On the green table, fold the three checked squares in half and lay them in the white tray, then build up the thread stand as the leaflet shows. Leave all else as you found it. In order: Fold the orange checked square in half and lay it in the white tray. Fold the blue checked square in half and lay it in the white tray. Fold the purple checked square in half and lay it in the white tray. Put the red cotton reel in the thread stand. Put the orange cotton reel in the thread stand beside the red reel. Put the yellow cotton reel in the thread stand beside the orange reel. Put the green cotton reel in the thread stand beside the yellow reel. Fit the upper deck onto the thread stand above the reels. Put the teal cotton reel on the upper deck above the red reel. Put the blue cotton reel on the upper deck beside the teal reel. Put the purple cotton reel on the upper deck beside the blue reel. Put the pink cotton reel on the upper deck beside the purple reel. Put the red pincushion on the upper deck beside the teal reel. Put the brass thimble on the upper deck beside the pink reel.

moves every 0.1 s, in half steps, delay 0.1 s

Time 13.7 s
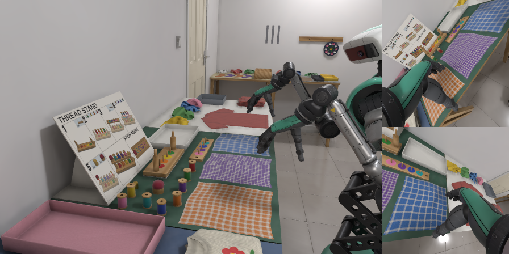C518 R582587576500600500422500563096t515488623i521606624m504606625r487607622l472604602e657601570 L570590459501600500579499438096t515512623i521394624m504394625r487393622l472396602e635603413

hold
R502494499 L502494499
R502482499e502484493 L502484499e497490503
R502468499501500502500e507468487 L502470499501500502500e500478503
R502452499e512450483 L502456499e501462502
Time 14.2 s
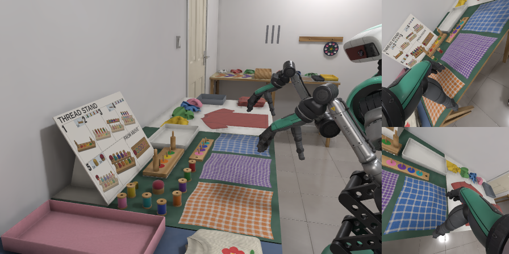C518 R582584576500600500422500563096t515488623i521606624m504606625r487607622l472604602e657600569 L570588459501600500579499438096t515512623i521394624m504394625r487393622l472396602e634603413

R503448497e512444483 L503448497e499454498
R502438499e509436485 L502440499e490448498
R500446500e510440487 L500446500e495450497
R500454500e512446490 L501454502500500500500e500452497
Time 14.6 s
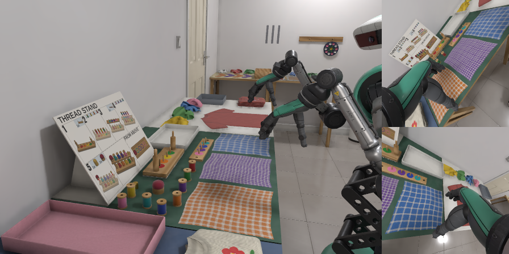C518 R582573575499600501422499563096t515488623i521606624m504606625r487607622l472604602e659588566 L571577458500600501578500438096t515512623i521394624m504394625r487393622l472396602e633594413

R501458502e512450490 L500456500e505456496
R501456502e512450490 L500454500e502454496
R500456500e511448488 L500454500e500454497
R500456500e511448491 L500456500e502454499
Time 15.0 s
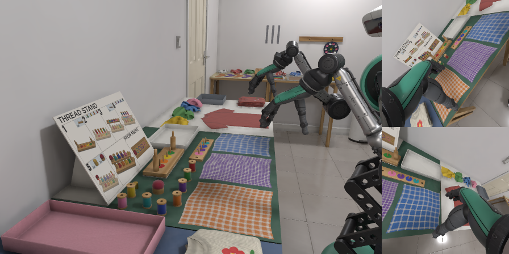C518 R582564575500600501422499563096t515488623i521606624m504606625r487607622l472604602e661577564 L570568459500600501578500438096t515512623i521394624m504394625r487393622l472396602e633584413

R500456500e511448491 L500456500e502456499
R500458500e511450491 L500456500e503454497
R500462500e511450491 L501458502e503456497
R498460501e508450491 L501458502e502456499
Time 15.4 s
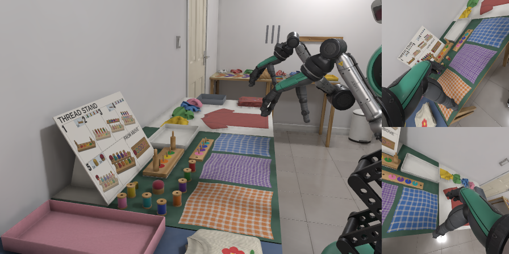C518 R582555575500600501422499563096t515488623i521606624m504606625r487607622l472604602e663567562 L570559459500600501578500438096t515512623i521394624m504394625r487393622l472396602e633575412

R498458501e508450491 L500458500e500456500
R500458500e507450489 L498456501e498456501
R500462500e508452491 L498460501e501458502
R500470500e510456490 L500468500499500498500e507462502
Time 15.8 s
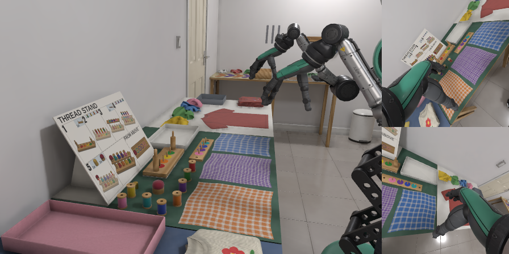C518 R582547575500600500422500563096t515488623i521606624m504606625r487607622l472604602e664557560 L570551459500600501578500438096t515512623i521394624m504394625r487393622l472396602e633566412

R500482503499500498500e508470491 L500482500e508474504
Le504490505
hold
R500500500
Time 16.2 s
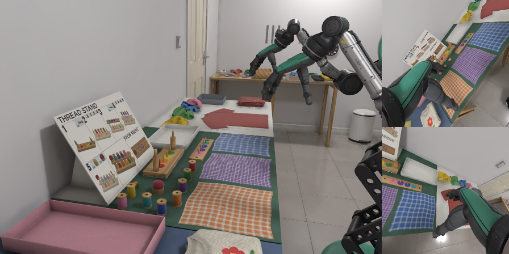C518 R582544576501600500422501563096t515488623i521606624m504606625r487607622l472604602e666550558 L570548459501600500578499438096t515512623i521394624m504394625r487393622l472396602e634561412

hold
hold
hold
R500496500e501498507
